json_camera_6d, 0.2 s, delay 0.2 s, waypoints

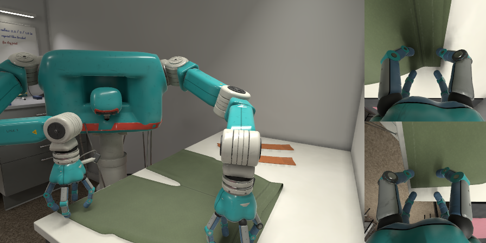R -297 223 609, -2 98 21, 21 21 -96, 60, tips 0 -37 123, 37 0 123, 0 37 123, -37 0 123. L 106 258 482, -2 98 21, 98 -2 20, 60, tips 0 37 123, 37 0 123, 0 -37 123, -37 0 123. Base. Camera 1177, 2 -98 -21
{"right": {"position": [-0.297, 0.223, 0.609], "rotation": [0.978, -0.025, 0.206, 0.206, 0.211, -0.956], "gripper": 0.060, "thumb": [0.000, -0.037, 0.123], "index": [0.037, 0.000, 0.123], "middle": [0.000, 0.037, 0.123], "ring": [-0.037, 0.000, 0.123]}, "left": {"position": [0.106, 0.258, 0.482], "rotation": [-0.197, -0.208, 0.958, 0.980, -0.019, 0.197], "gripper": 0.060, "thumb": [0.000, 0.037, 0.123], "index": [0.037, 0.000, 0.123], "middle": [0.000, -0.037, 0.123], "ring": [-0.037, 0.000, 0.123]}, "base": [0.000, 0.000, 0.000]}

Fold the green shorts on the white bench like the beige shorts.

{"right": {"position": [-0.299, 0.232, 0.609], "rotation": [0.978, -0.026, 0.205, 0.206, 0.213, -0.955], "gripper": 0.061, "thumb": [0.000, -0.037, 0.123], "index": [0.037, 0.000, 0.123], "middle": [0.000, 0.036, 0.123], "ring": [-0.037, 0.000, 0.123]}, "left": {"position": [0.110, 0.268, 0.481], "rotation": [-0.197, -0.207, 0.958, 0.980, -0.020, 0.197], "gripper": 0.060, "thumb": [0.000, 0.037, 0.123], "index": [0.037, 0.000, 0.123], "middle": [0.000, -0.037, 0.123], "ring": [-0.037, 0.000, 0.122]}, "base": [0.000, 0.000, 0.000]}
